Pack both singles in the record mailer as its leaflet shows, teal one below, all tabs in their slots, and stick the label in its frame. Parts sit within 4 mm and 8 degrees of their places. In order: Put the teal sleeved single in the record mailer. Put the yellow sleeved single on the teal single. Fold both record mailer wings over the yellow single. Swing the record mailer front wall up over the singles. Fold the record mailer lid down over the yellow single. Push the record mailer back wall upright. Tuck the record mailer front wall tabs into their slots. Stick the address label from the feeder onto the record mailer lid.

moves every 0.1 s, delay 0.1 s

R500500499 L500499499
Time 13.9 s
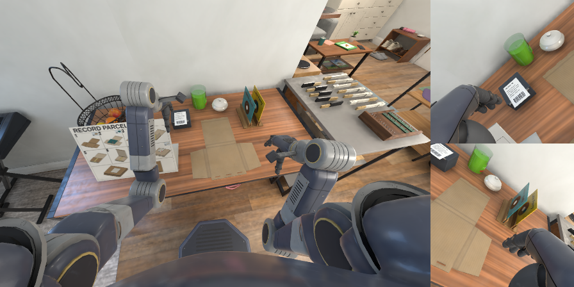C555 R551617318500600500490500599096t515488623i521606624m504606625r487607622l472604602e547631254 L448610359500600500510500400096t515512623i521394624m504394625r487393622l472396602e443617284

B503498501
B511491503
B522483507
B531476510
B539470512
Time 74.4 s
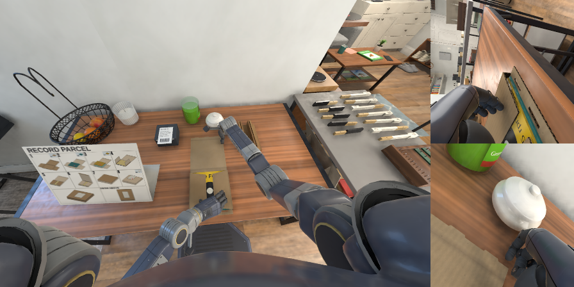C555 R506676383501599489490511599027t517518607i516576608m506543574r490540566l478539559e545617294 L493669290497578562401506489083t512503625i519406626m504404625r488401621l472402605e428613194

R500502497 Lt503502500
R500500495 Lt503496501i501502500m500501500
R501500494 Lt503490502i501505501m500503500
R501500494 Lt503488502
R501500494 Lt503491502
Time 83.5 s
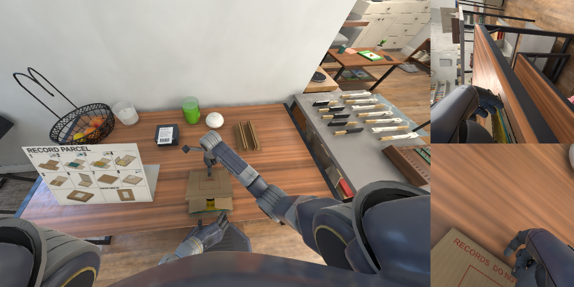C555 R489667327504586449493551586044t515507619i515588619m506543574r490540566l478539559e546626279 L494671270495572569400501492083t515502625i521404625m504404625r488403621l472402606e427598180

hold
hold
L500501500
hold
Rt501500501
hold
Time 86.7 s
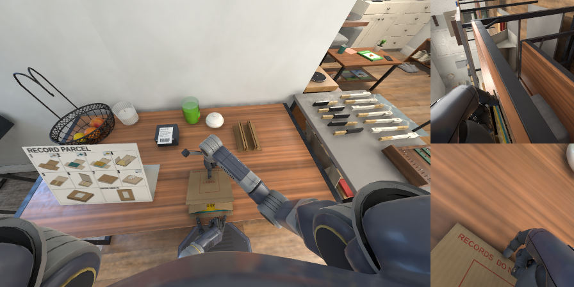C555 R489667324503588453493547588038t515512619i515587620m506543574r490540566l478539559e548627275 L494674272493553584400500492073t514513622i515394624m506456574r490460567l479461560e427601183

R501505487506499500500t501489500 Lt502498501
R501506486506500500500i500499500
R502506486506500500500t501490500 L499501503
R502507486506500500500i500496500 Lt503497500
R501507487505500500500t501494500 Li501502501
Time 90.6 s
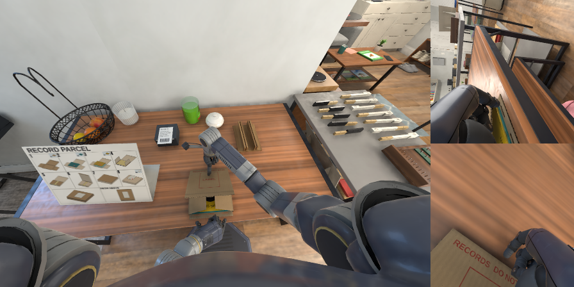C555 R489667327505581441493559580042t516508618i515586620m506543574r490540566l478539559e545624282 L494669269495577564400501492071t515513623i515397624m506456574r490460567l479461560e428598180

L501501498502500500500
hold
hold
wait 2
L500501499
hold
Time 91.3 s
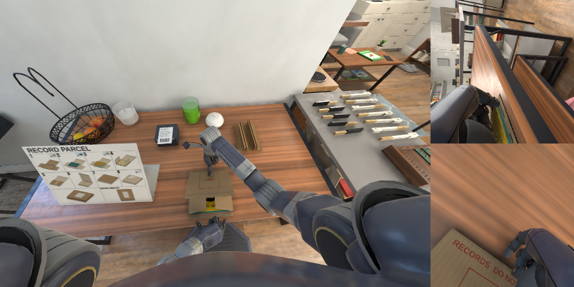C555 R489668327505580440493560579043t515507619i515586620m506543574r490540566l478539559e544623283 L494670268495574567400501492071t515513623i515397624m506456574r490460567l479461560e427597180

hold
Rt499500500
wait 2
R500500498499500500500t500501500 L500506501508500501500
R500500498498500500500 L500512503516500501500
R500500498498500500500 L500513503518500501500
R500500498498500500500 L500510502517500502500
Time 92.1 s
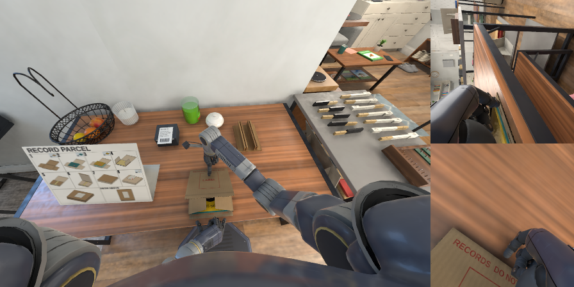C555 R489668327505579438494562578042t515507619i515586620m506543574r490540566l478539559e544623284 L494672270494566575400501492071t515513623i515397624m506456574r490460567l479461560e426599181

R501499498498500500500 L501505503510500501500
R501499497498500500500 L500502504503500500500
R501500496 L499501504i500497499
R500500496t500499499 L499501504
R501498496501500500500 L500501503t502499501i501497499
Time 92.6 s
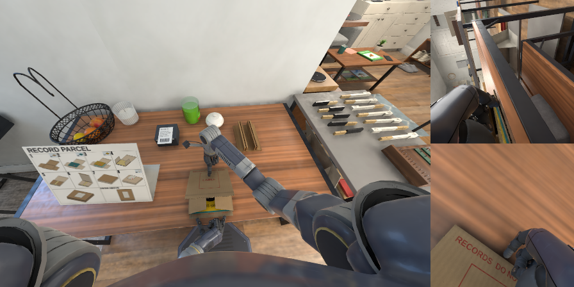C555 R489668326505576436494565576042t515508619i515586620m506543574r490540566l478539559e544623284 L494674272494553585400501492072t514513623i515396624m506456574r490460567l479461560e426601183

R501497496502500500500t501499500
R501497495503500500500
R500498494504500500500e506503494 Lt502498501
R500499493505500500500t500499500i500497500
R501499493506500500500i500495500 Lt503497501
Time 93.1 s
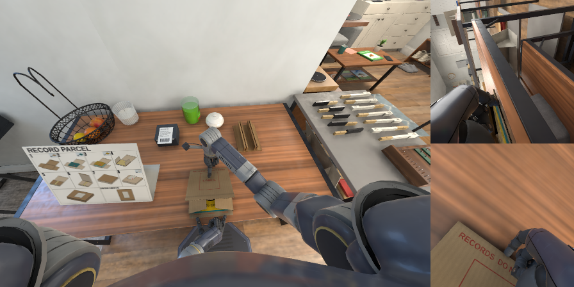C555 R489666324505579439494561579044t515507619i515590619m506543574r490540566l478539559e545624282 L494674272493553585400501492073t514513623i515394624m506456574r490460567l479461560e427601183

R501500492507500501500
R501501491507500501500i501493501
R501502490506500500500i501492501
R501503489506500500500t500501501i501491501
R501504488506499500500i501489501 L500501500
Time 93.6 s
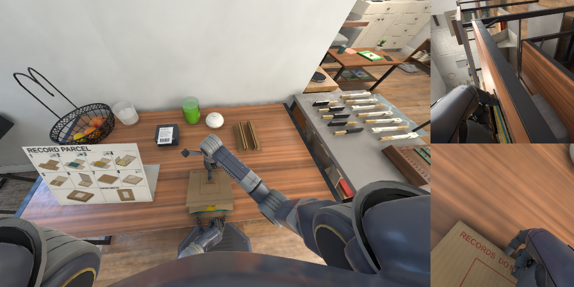C555 R490666322504587451493550587046t515506618i515591620m506543574r490540566l478539559e548627275 L494674272493553585400500492073t515513623i515394623m506456574r490460567l479461560e427601183

R501504488505499500500 Lt503497501
R501504488505500500500i501488500 Li501500500
R501503490506500501500 Lt503497501
R501503491505500501500 Li501500500
R500502493503499500500 Li500499500
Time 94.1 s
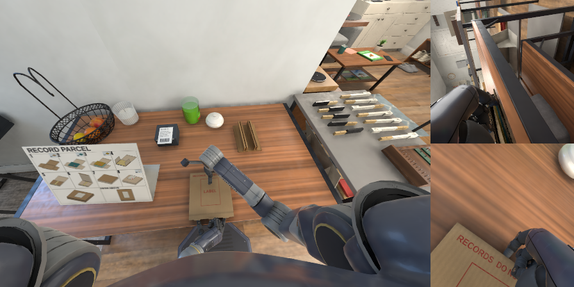C555 R490668318503593462493538592043t515507619i515587620m506543574r490540566l478539559e550630265 L494674272493553585400500492072t515513623i516394624m506456574r490460567l479461560e427601183

R500502494501499500500i501490500 Lt503496501
R500502495500500500500
hold
Lt503496501i499501500
Ri501489499
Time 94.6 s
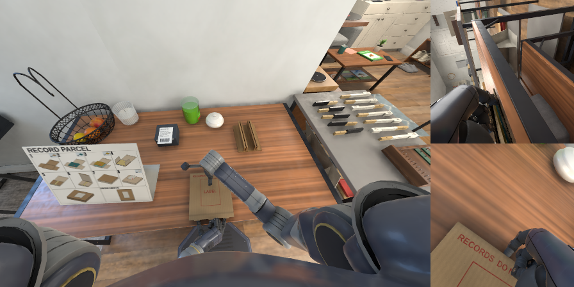C555 R490668317502594467493533594043t515507619i515588620m506543574r490540566l478539559e551630262 L494674272493553585400500492072t515512623i515393623m506456574r490460567l479461560e427601182

Li499502501
Ri501488499 Li500502501
hold
Li501503501
hold
Ri502488500
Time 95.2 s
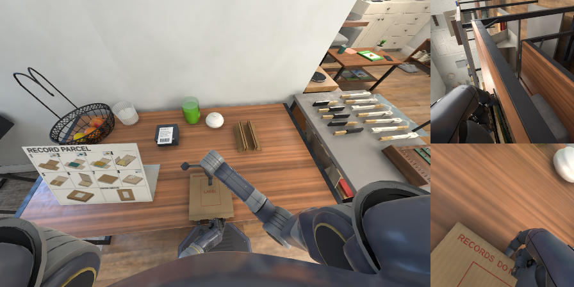C555 R490668317502594467493534594043t515507619i515588619m506543574r490540566l478539559e551630262 L494674272493553585400500492072t515512623i515394623m506456574r490460567l479461560e427601182

hold
Ri502487500
hold
Li500503501
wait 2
R499503498503499500500i501487499 Li501504501
R499504501507499500500
R499503501508500501500 L500499501
R500502502507500501500i500491500 L500496499497500499500i501505501
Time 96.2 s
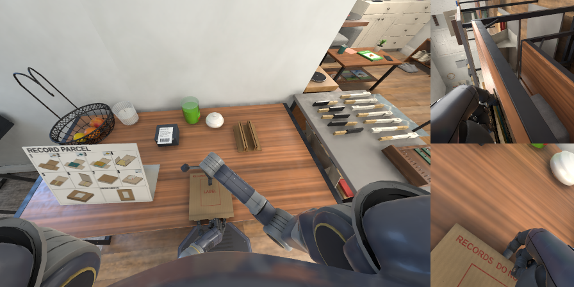C555 R490669319503596472492528596041t515507619i516583620m506543574r490540566l478539559e551631260 L494674272493553585400500492071t515512623i515394623m506456574r490460567l479461560e427601182

R500501501505499500500i500494500 L500494494491500499500t502497500i500505502
Ri500498500 L501493489486501499500i500501501
Ri500502500 L501491492484501498500t499501500i500497500
Ri500504500 L501490497484500498500t498503500i500496499
Ri500506500 L501489500484500499500t497503500
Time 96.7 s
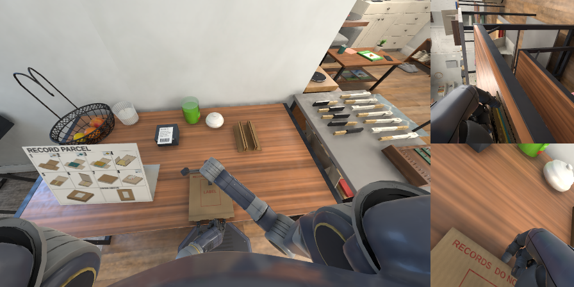C555 R490669319502598479492521597038t515507619i516577620m506543574r490540566l478539559e551631257 L494671268495568573400501492067t518509623i516398625m506456574r490460567l479461560e426597180

Ri499507500 L500489500483500499500e511502498
Ri499506500 L500489500483500499500
L501490500485500499500
L500494500491500499500
hold
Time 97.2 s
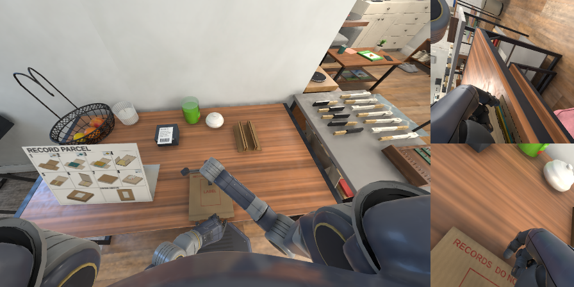C555 R490669319502598479492521597042t515507619i515586620m506543574r490540566l478539559e551631257 L494666268496587549400500492071t515512623i516395624m506456574r490460567l479461560e432599180

hold
L501500499
hold
hold
hold
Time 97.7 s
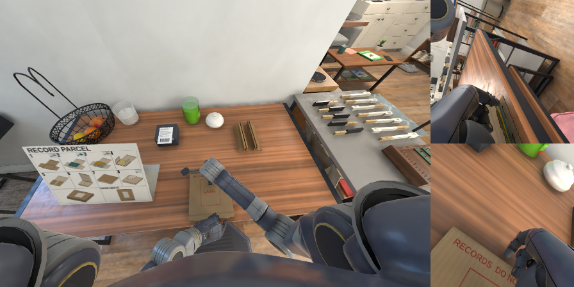C555 R490669319502598479492521597042t515507619i515586620m506543574r490540566l478539559e551631257 L494666268497588547400501492071t515512623i516395624m506456574r490460567l479461560e432600180

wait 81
R500500499 L500498502493500500500t500499500i499501500
R501501498 L501496505487500499500
R501501498499500500500 L501496506485500499500
R501500498t500500499 L501496506485500499500
R501500498 L500496506485499499500
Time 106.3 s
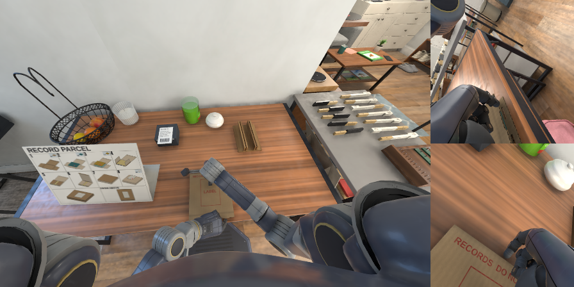C555 R490670319502598478492522597042t515507619i515586620m506543574r490540566l478539559e551631257 L494665269498594533400501492070t515511623i515396624m506456574r490460567l479461560e436606185

R501500498500499500500 L501496505485499499500
L501496505486500499500
R500500499 L501497505487500499500
L500503505491500500500
L500509504
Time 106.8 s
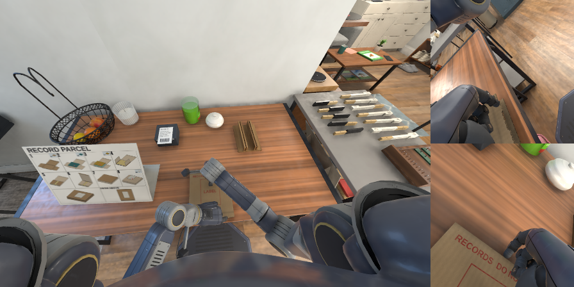C555 R490670318502598478491522597042t515507618i515586620m506543574r490540566l478539559e552631256 L495663271500600506400500491070t515511623i515396624m506456574r490460567l479461560e441618198

L500511501e504500500
R500499499 L500511499
L500511499
L500510500
L500509500
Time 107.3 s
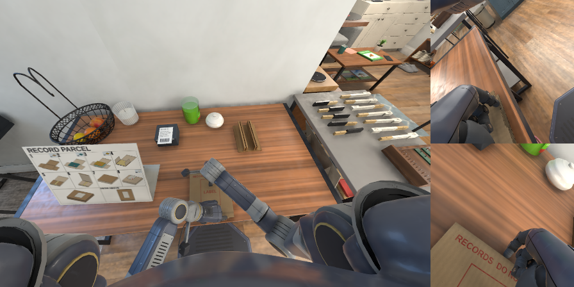C555 R490670318502598478491522597042t515507618i515586620m506543574r490540566l478539559e552631256 L495669272500600503400500491070t515511623i515396624m506456574r490460567l479461560e443620200

L499510500t500499501
L499509501i501500500
L499507501
R500500497 L499504502t500497501
R500499495 L499501503
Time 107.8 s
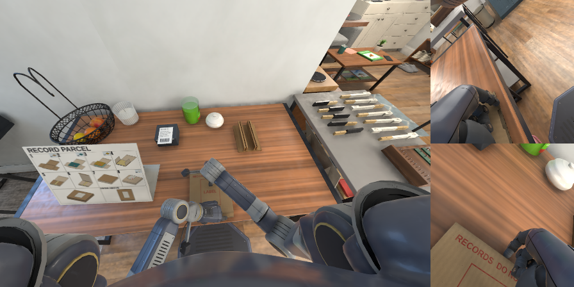C555 R490670318502598478491522597042t515507618i515586620m506543574r490540566l478539559e552631256 L495672272499600503400500491072t516513623i516395624m506456574r490460567l479461560e443620200

R500499495 L499500505
R501500495 L499499506t498497500i499502500
Ri501497500 L499498507i498503500
R500500497i501495500 L500498507t496497500i498504501
R500501496i501493500 L500499506t495498500i497505501
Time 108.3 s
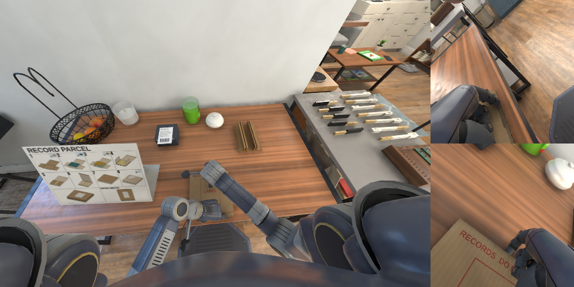C555 R490670317502598479491522597045t515507618i515592619m506543574r490540566l478539559e552631254 L494672274499600503400500491070t518510623i517395624m506456574r490460567l479461560e443621202

R500501495i501491501 L499499506i497507502
Ri501489501 L499499506t493498500i496509502
R500501495i501487501 L498499506t493496500i497510502
R500501495i500485500 Lt493496500i497510502
R500501495500500500500i500485500
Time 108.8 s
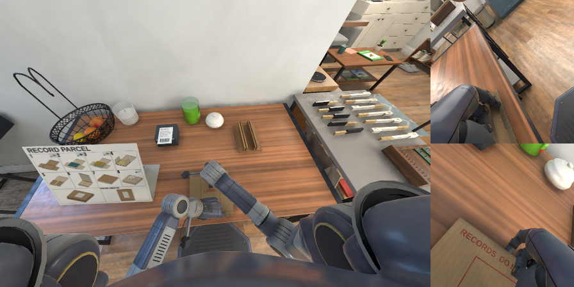C555 R490669316502598479491521597046t515507618i515593620m506543574r490540566l478539559e552631253 L494672276500600502400500491066t517510623i516400625m506456574r490460567l479461560e443622204

R500502495501500500500i501485500 Lt494497500i497507501
R500502496502500500500i501484499 L500500501t494497500
R500502497503500500500i501483499 L500501501
R500502496504499501500i501484499 L499501500t494498500
R500502497504499501500i501485499 L499500500t494498500
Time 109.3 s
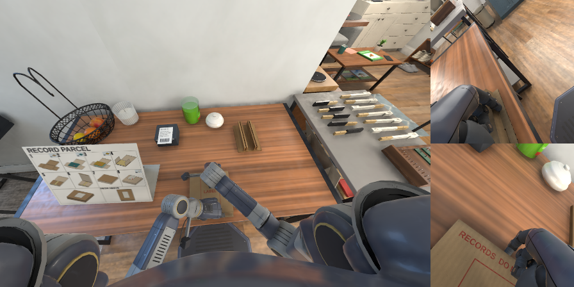C555 R490670317502599483492517598044t515507618i515589620m506543574r490540566l478539559e552631251 L494672275500600502400500491062t516508623i515405626m506456574r490460567l479461560e443622203

R500503498503500500500 L500500499
R500503498503500500500t499501501i501485499 L500500498
R500503499 L500499496
R500504499 L500498494t497498500
R500504499501500500500t499503500i501488498 L500497493t499499500i501502501
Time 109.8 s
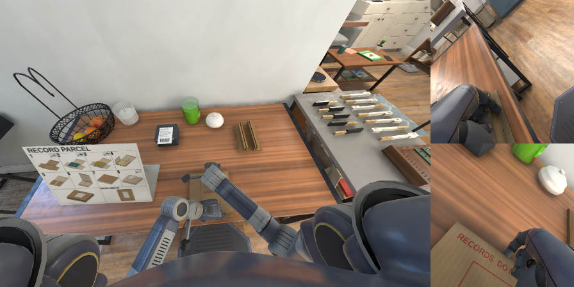C555 R490670317501599487491513599044t515505619i515585620m506543574r490540566l478539559e552631249 L494672274500600503400500491060t512507623i513407626m506456574r490460567l479461560e443621202

R500504499t499505500 Lt503502500i502492499
Lt504504500i502488498
Rt500506499i502490498 Lt504504500i501489497
Rt500507499i502491498 Lt502503500
hold
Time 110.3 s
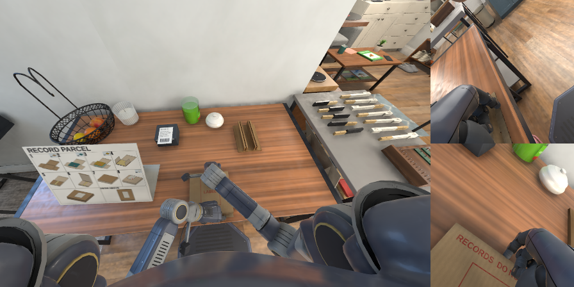C555 R490670318501599486491514599045t515504620i515584620m506543574r490540566l478539559e552631251 L494672272499600503400500491068t514510623i515398625m506456574r490460567l479461560e442620200

Rt499508499i501491499
Rt499508498i501492498
Rt499508498i501492499
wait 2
Ri500493499
hold
Ri500493500
hold
Rt500503500i501494500
hold
Rt500502500
hold
Rt500501501i500495500
Ri500496500
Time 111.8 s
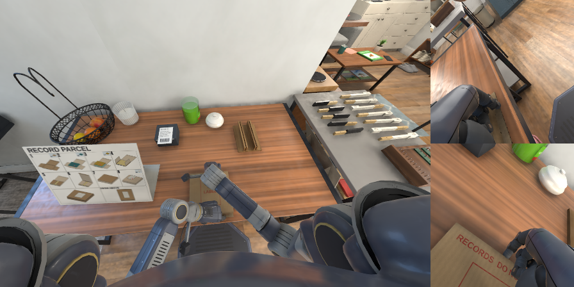C555 R490670318501599486491514599040t515509619i515584620m506543574r490540566l478539559e552631250 L494671272499600503400500491068t515511623i515400626m506456574r490460567l479461560e442620200

Rt500500501
hold
R501504498i501497499
hold
Rt500499500i500498499
Ri500498500
Ri500499500
hold
Rt500499500
Rt501498500i500499500
Ri500500501
hold
Rt501498501
Ri500501500
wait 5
Rt500498500
hold
hold
hold
Rt500499501
hold
hold
hold
hold
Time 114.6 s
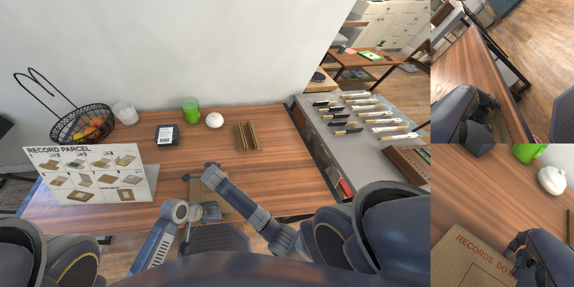C555 R490670318501599487491513599041t515508618i515586620m506543574r490540566l478539559e552631250 L494671272499600503400500491068t515511623i515400626m506456574r490460567l479461560e442620200

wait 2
R500500500500500499500 L501497497
R500495502 L501494494
R500487505504500501500 L501492492
R500479508509500501500 L499491490500499500500
R500477510513500501500 L492488486501496501500
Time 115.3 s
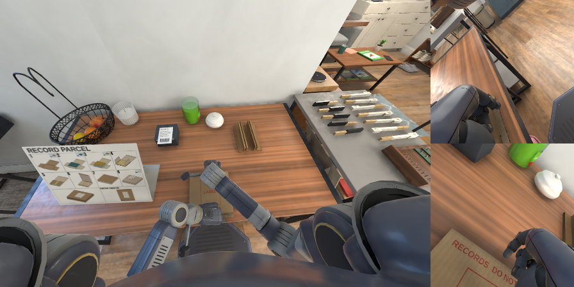C555 R490666319501600490491510599042t515507619i515586620m506543574r490540566l478539559e552631251 L495669270499600503400500491068t515511623i515400626m506456574r490460567l479461560e442618198

R499478511514500501500 L485487485502494502500
R499486507509500501500 L488492490501495501500
hold
R500500501501500500500
hold
